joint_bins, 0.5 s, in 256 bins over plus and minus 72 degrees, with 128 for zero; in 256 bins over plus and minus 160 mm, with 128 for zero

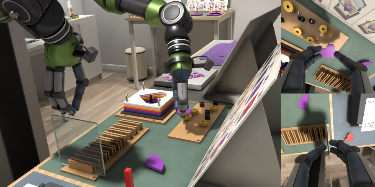R joints 4 -9 106 36 -97 91, 407 -189 166, 0 -7 -100, 0 -100 7, 7, tips 0 -13 145, 12 11 147, -12 11 147. L joints -11 12 64 39 -55 111, 548 70 69, 1 -1 -100, 44 -90 1, 30, tips 0 24 145, 12 -23 146, -12 -24 146. Torso joints 827. Base. Camera 850 -637 414, -48 80 -36, 87 49 -8

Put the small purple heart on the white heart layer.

128 128 127 128 128 128 14 128 128 128 128 128 128 128 128 128 146 111 154 125 54 53 32 128 128 128 128 128 128 128 128 128 128 128 128 128
